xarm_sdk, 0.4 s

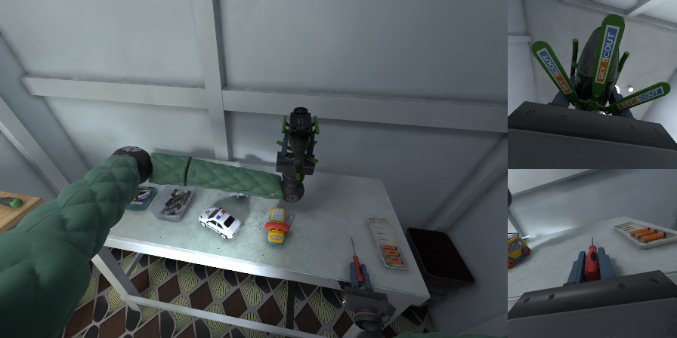R 501 -264 24, 100 -2 0, -2 -100 0, 22. L 651 -30 398, 0 0 100, -1 100 0, 57. Base. Head 9 39. Camera 146 10 685, 76 13 -64, 16 -99 0
right.set_servo_cartesian([500.5, -263.9, 24.0, 31.8, -89.8, 146.9])
right.set_gripper_position(167)
left.set_servo_cartesian([651.3, -30.1, 398.1, -0.3, -0.1, 0.5])
left.set_gripper_position(439)
base.move(0.0, 0.0, 0.0)
head.move(9.4, 39.0)

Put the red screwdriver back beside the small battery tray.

right.set_servo_cartesian([502.3, -263.8, 22.3, 67.5, -89.8, 111.1])
right.set_gripper_position(3)
left.set_servo_cartesian([650.8, -30.0, 398.7, -0.3, 0.0, 0.5])
left.set_gripper_position(365)
